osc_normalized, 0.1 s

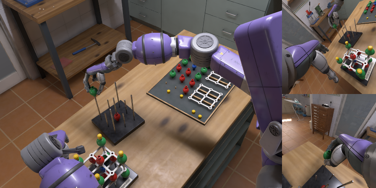R 734 -193 220, 9 39 -92, 100 -6 8, 27, tips 14 24 124, 24 67 125, 6 67 125, -10 43 56. L 645 132 277, 0 0 -100, -62 79 0, 96, tips 15 12 123, 21 -106 124, 4 -106 125, -13 -107 122. Base. Camera 246 419 978, 28 -63 -73, -93 -35 -6

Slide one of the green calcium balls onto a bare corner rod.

[0.001, 0.002, -0.073, 0.000, 0.000, 0.000, 0.74, 0.000, 0.000, 0.000, 0.000, 0.000, 0.000, 0.000, 0.000, 0.000, 0.000, 0.000, 0.000, 0.000, 0.000, 0.000, 0.000, 0.000, 0.000, -1.00, 0.000, 0.000, 0.000, 0.000, 0.000, 0.000, 0.000, 0.000, 0.000, 0.000, 0.000, 0.000, 0.000, 0.000, 0.000]
